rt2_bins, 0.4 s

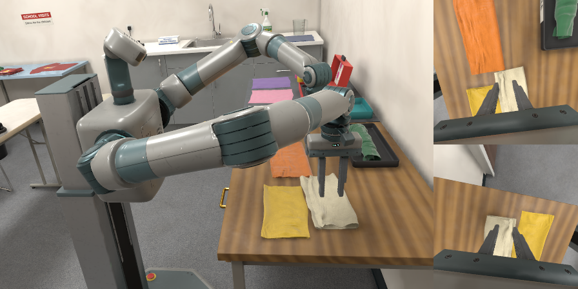R 652 -124 941, 0 0 -100, -100 -5 0, 39. L 636 128 942, 0 0 -100, 100 5 0, 38. Base. Camera 502 -989 1497, -16 89 -42, 99 13 -9

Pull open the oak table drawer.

0 127 128 129 128 128 128 178 127 127 129 128 128 128 179 81 144 128
